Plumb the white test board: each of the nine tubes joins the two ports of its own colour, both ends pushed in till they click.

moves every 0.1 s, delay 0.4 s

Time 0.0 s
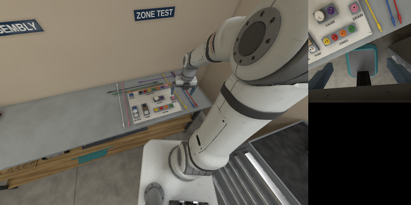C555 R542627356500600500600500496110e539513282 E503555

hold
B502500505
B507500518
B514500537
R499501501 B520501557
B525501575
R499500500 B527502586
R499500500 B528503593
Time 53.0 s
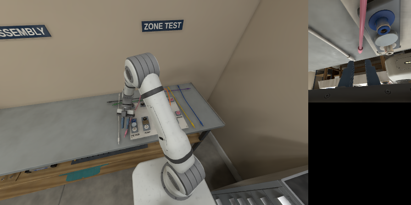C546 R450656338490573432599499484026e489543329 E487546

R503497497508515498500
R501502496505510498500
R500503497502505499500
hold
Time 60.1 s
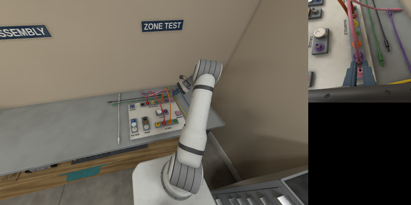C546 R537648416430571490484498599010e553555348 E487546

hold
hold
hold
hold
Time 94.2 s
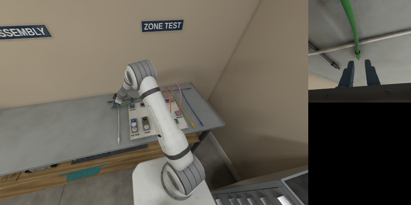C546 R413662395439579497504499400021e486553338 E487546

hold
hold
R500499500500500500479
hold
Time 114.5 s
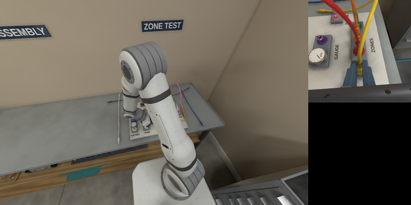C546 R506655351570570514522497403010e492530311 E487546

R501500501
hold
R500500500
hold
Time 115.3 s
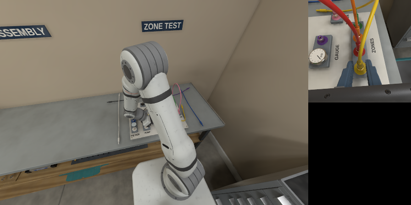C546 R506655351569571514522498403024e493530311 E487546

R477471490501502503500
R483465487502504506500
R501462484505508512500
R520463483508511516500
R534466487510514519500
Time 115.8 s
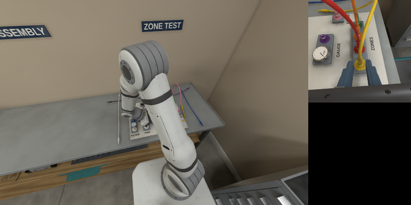C546 R502651350569571514522498403024e493528308 E487546

R539471492510515521500
R542477499511515522500
R544482505511515522500
R544487512511515521500
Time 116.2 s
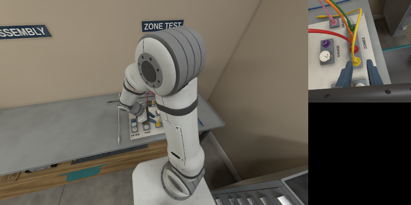C546 R500638344561578513514506401028e510518291 E487546

R543492517510515521500
R544497522510515521500
R544501526511515521500
R542506531511515521500
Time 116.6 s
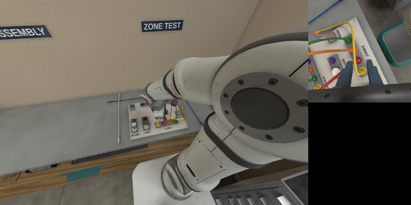C546 R519626343533593516484522404028e531515266 E487546

R540509534511514521500
R537515537511514520500
R534519539511514520500
R528525541510514520500
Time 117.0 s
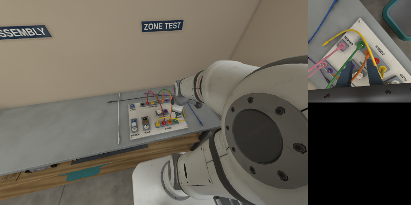C546 R537624351506596526455526415028e527515259 E487546

R523529542510514519500
R517533541510513518500
R512536540509511517500
R507537537508509514500
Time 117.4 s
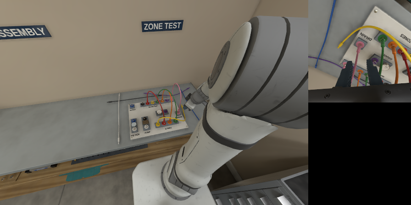C546 R553629366485590542431521431028e532515279 E487546

R502537531506507511500
R498532522504505507500
R497525515502503504500
R497515508501501502500
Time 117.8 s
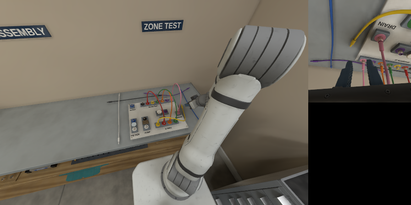C546 R561642383472577557415508448028e548522303 E487546

hold
hold
hold
hold
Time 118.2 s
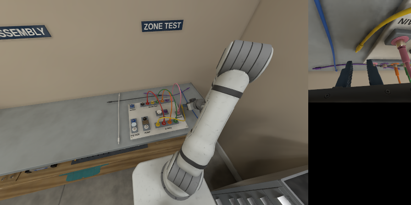C546 R562655393469570564411501455028e557531319 E487546

hold
hold
hold
hold
R497508503500501500500
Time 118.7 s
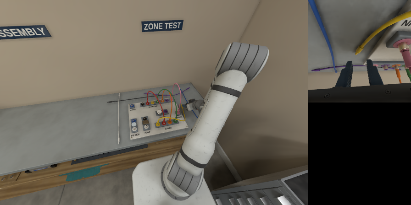C546 R561657394468570564410500455028e558532320 E487546

R495517507499502500500
R494521510499502500500
R495520509499502499500
R497516506
R499512503
R500506501
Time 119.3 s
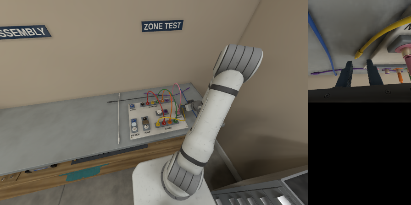C546 R560661395469570564410500457028e558534323 E487546

hold
hold
R499503500500500500472
hold
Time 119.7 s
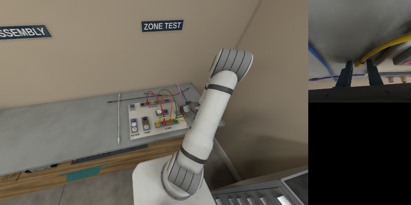C546 R559667398471571564409500458028e559539330 E487546

hold
hold
hold
hold
hold
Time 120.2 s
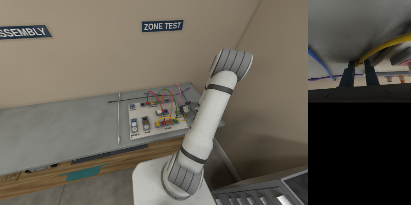C546 R558667398470570565409500458014e560539330 E487546

hold
hold
hold
R504490503499500499500
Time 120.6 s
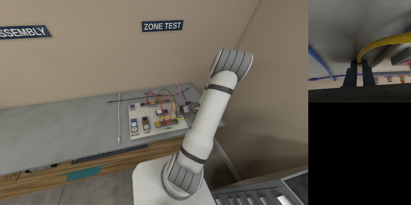C546 R558667398470570565409500458010e560539330 E487546

R507476506498499499500
R511462509497497498500
R516457513496496498500
R520457518494495497500
R521459522492494496500
R518459525491493495500
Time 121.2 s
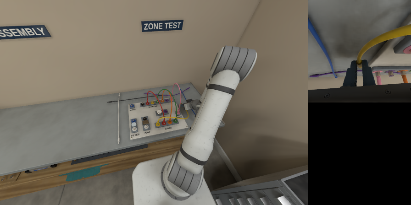C546 R560661399470572563410500457010e558536327 E487546

R513460527490492494500
R501462528489493493500
R487465528489494492500
R472470524489496492500
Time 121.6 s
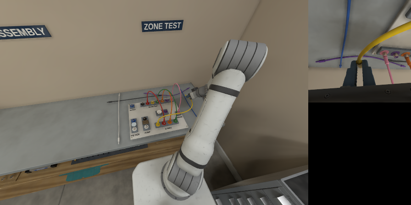C546 R568642408469579554414500450010e555530319 E487546

R462476519489497492500
R455483513489498492500
R451489508489498492500
R449494504488499491500
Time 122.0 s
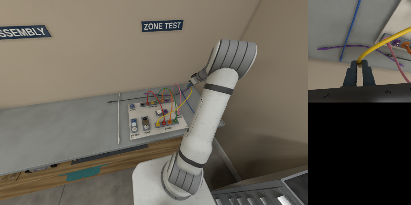C546 R567626420473589538419501441010e551531321 E487546

R449497500487499490500
R449502496485499488500
R450506492483499487500
R451511488482499485500
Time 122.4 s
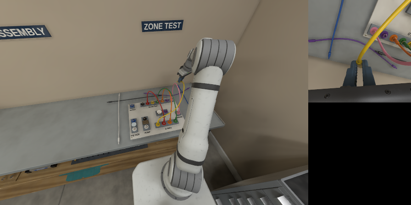C546 R547620425484596522421501438010e540531326 E487546

R453515484481499484500
R455519481479498483500
R458522479478498483500
R462526479479498483500
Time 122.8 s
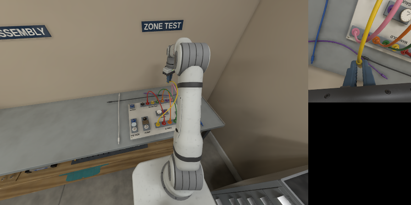C546 R525621423502600499422501437010e528535333 E487546

R465529478480498483500
R471532480483499485500
R478533484486499488500
R487529489491499492500
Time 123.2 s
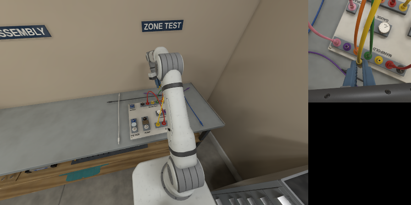C546 R507629414528591470425501434010e512547344 E487546

R494524494495500496500
R498513497
hold
R500500500
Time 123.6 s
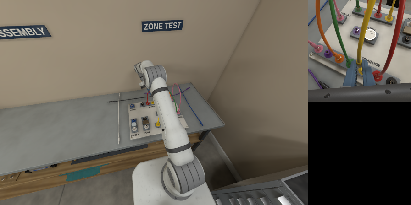C546 R495643407546574451426501432010e499564353 E487546

hold
hold
R500499500
hold
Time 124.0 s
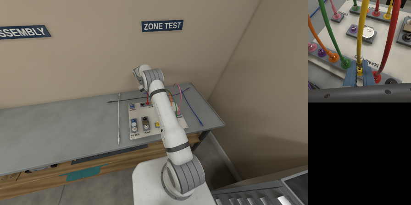C546 R494648406548572449426501433010e496569355 E487546

R500498500
hold
hold
hold
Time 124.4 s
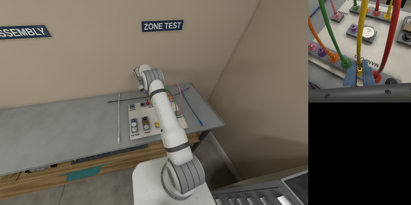C546 R494648406547572449426501433010e496569355 E487546

R502505501
R503510502
R502510502
R501507500
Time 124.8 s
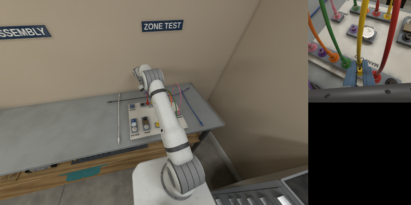C546 R494647406547572449426501433010e496569355 E487546

R500506499
R500507500
R500506500
R500505500
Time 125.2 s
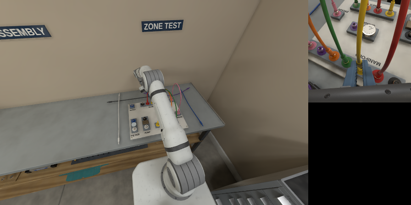C546 R495651407547572449426501433010e496571356 E487546

hold
hold
hold
R500507500
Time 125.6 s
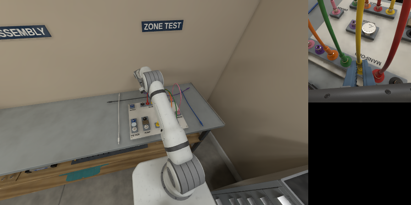C546 R495653407548572449426501433010e496572357 E487546

R500511499
R501515500
R501516499501500501500
R502517499
R502517499
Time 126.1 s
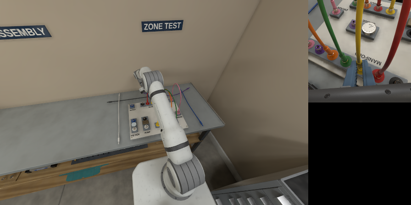C546 R495653407548572449426501433010e496573357 E487546

R502515499
R502512499
R501506500
R500500500500500501500
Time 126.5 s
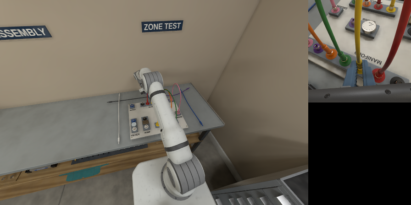C546 R495655407548572449426502433010e496574358 E487546

R500498500
hold
hold
R500498500500500500514
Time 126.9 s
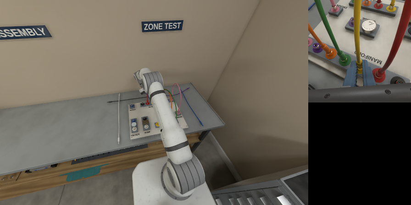C546 R495656407548571449426502433010e496574358 E487546

R500499500
hold
hold
hold
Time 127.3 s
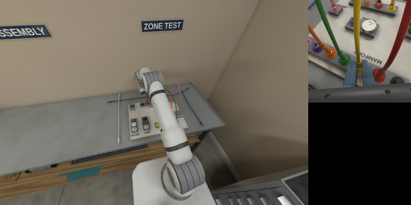C546 R495656406547572449426501433010e496573357 E487546

hold
hold
hold
hold
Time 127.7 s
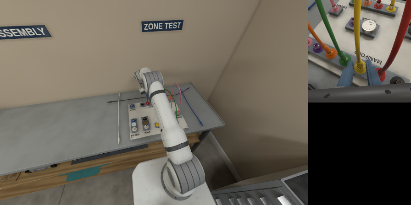C546 R495655406547572449426501433024e496573357 E487546

hold
R500501500
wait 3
R493491507505500504497
R484481515508499509500
R476475514507494513500
R471478508502489515500
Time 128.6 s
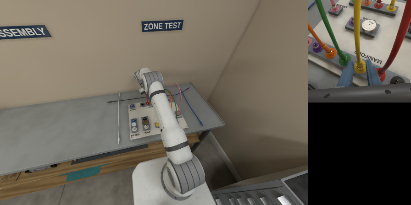C546 R495656407547572449426501433024e496574357 E487546

R470485494496482518500
R472495481492476520500
R474500471490474520500
R475501467489474520500
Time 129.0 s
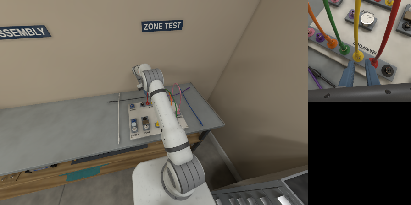C546 R487648411539582458430496428021e496569355 E487546

R476502464489474520500
R478503461489474520500
R479503457489474520500
R480503453489473520500
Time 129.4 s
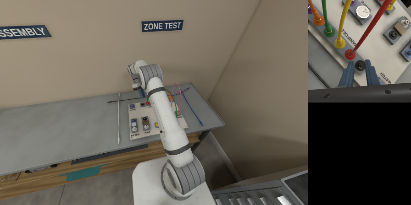C546 R477646405530586460458474413021e494561349 E487546

R481502450490473520500
R482502449490474520500
R482502451489474520500
R481502453489474520500
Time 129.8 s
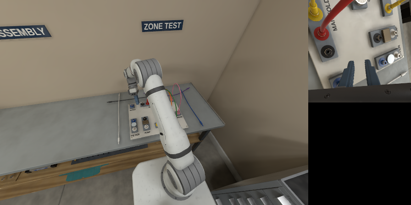C546 R467647388521587455504454412021e492552341 E487546

R480502456489474520500
R481501459489474520500
R481501462489473520500
R480502464489473520500
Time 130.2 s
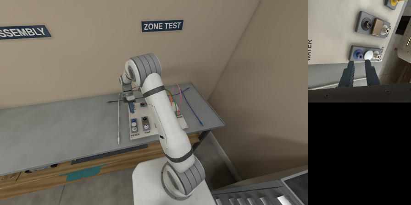C546 R458649364514584448556450434021e490544332 E487546

R480503464489474519500
R481505465489474519500
R482508467490475519500
R484511471491478517500
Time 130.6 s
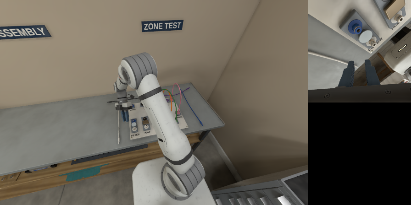C546 R451649348512580441585461465021e487542326 E487546

R488514477493484513500
R493515484495490508500
R497510492498495504500
hold
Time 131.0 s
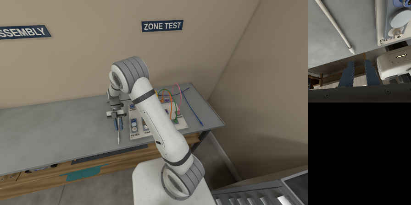C546 R443651333515574434599485506021e480543323 E487546

R501500500500500500500
R501500500
R500501500
R501508498500501500500
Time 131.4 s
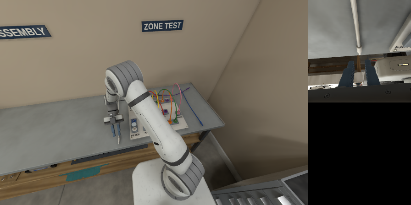C546 R440657326517571431597500524021e475547322 E487546

R502516496
R503520494500501500500
R502519494500501500500
R501515495
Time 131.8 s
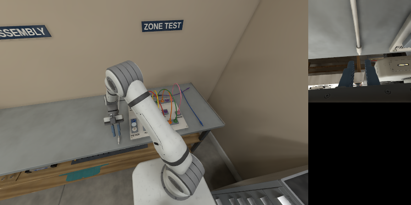C546 R440657326517571431597500524021e475547322 E487546

R501511497
R501505499
hold
hold
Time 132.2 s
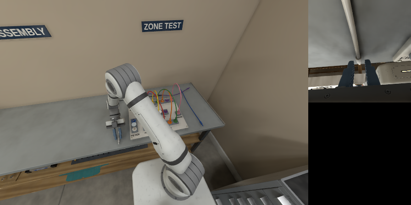C546 R441665323516571431598500522021e473550324 E487546

R501503499500500500479
hold
hold
R498503499
hold
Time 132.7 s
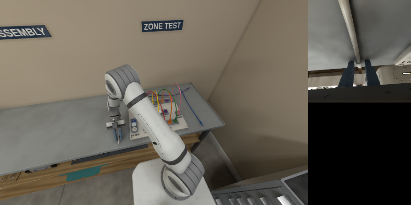C546 R441667323516570431598500522020e472551325 E487546

hold
hold
hold
R500490497503501501500
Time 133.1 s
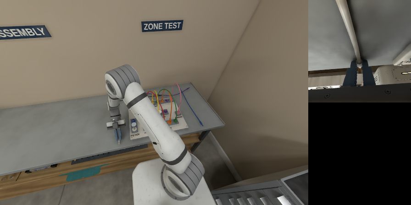C546 R441667323516570431597499522010e472551325 E487546

R502477493506501502500
R507465487512500503500
R511462482517500503500
R515463478522500504500
R518465476525501505500
R519468475527501505500
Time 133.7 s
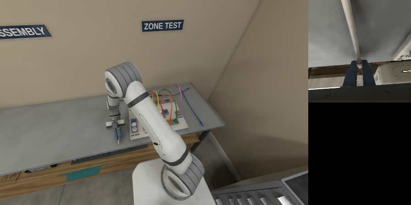C546 R442662322515573434598500521010e475546321 E487546

R519471476528502504500
R519474478528503504500
R520475482527504504500
R521476491526506504500
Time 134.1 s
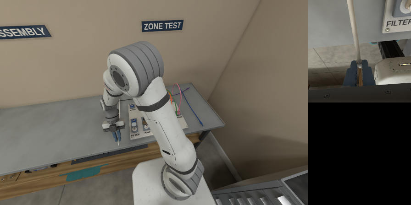C546 R448647313509591459598500521010e492525299 E487546

R522478502525510503500
R523484521522516501500
R523492537519522499500
R522500546516525498500
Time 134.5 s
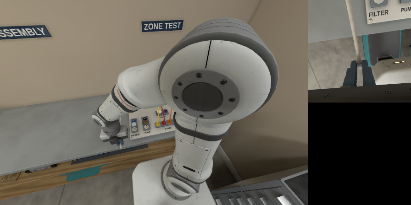C546 R456635304502600499599498517010e518515276 E487546

R523506547514525497500
R524510544514525495500
R524513541514525494500
R524516540515525493500
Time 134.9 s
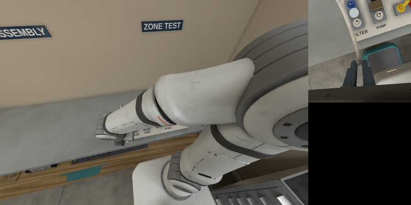C546 R464629309501596528600499499010e532515270 E487546

R524519538514525492500
R521525533512522491500
R517529527510518492500
R512528517506512494500
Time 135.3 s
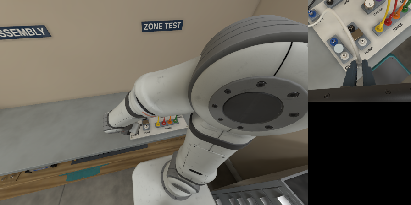C546 R475632330522586545591498459010e521515275 E487546

R507523509503506497500
R503514503
R501505500500501500500
hold
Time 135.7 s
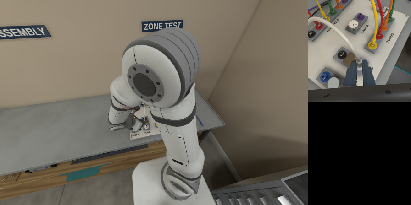C546 R484642343546574549574498433010e500520288 E487546

hold
hold
hold
hold
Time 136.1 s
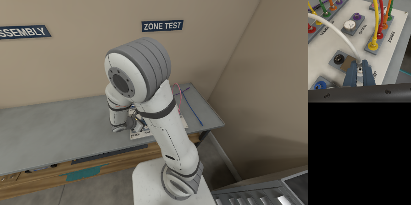C546 R486649346551571548570498429010e492524294 E487546

hold
hold
hold
hold
